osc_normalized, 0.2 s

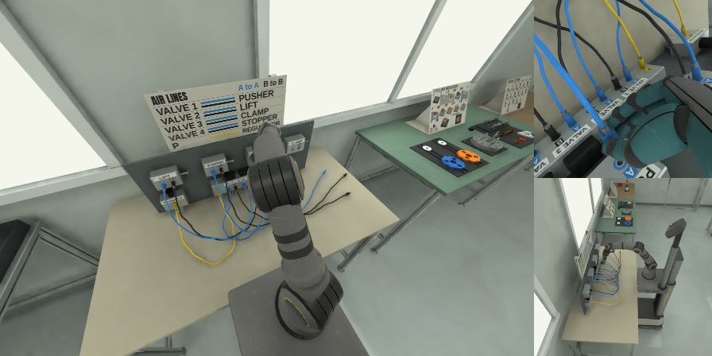R 560 -72 239, 45 -44 -78, 6 88 -46, 8, tips 12 27 104, 21 47 105, 7 47 106. Base. Camera 14 127 759, 64 -28 -72, -40 -92 0

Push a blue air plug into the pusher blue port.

[0.035, 0.003, -0.021, 0.002, 0.082, 0.001, 1.00, 0.009, 0.001, 0.000, 0.000, 0.000, 0.000, 0.000, 0.000, 0.000, 0.000, 0.000, 0.000]
